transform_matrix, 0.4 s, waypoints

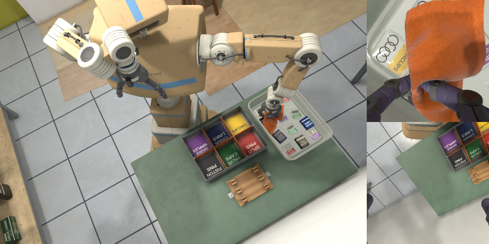R 253 44 618, 9 0 -100, 0 100 0, 126, tips 0 -74 146, 0 74 147. L 66 510 40, 0 1 -100, 19 98 1, 2, tips 0 -2 144, 0 -21 145. Base. Camera 658 331 1440, -36 -16 -92, -10 99 -13
right matrix: -0.995 0.001 0.095 0.253 0.001 1.000 -0.001 0.044 -0.095 -0.001 -0.995 0.618; gripper: 0.126; thumb: 0.000 -0.074 0.146; index: 0.000 0.074 0.147
left matrix: -0.982 0.190 0.002 0.066 0.190 0.982 0.008 0.510 -0.001 0.008 -1.000 0.040; gripper: 0.002; thumb: 0.000 -0.002 0.144; index: 0.000 -0.021 0.145
base: 0.000 0.000 0.000

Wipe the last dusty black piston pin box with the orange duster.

right matrix: -0.995 0.001 0.095 0.254 0.001 1.000 -0.001 0.044 -0.095 -0.001 -0.995 0.618
left matrix: -0.982 0.190 0.002 0.080 0.190 0.982 0.007 0.501 -0.001 0.007 -1.000 0.039; gripper: 0.000; thumb: 0.000 -0.021 0.131; index: 0.000 0.010 0.130
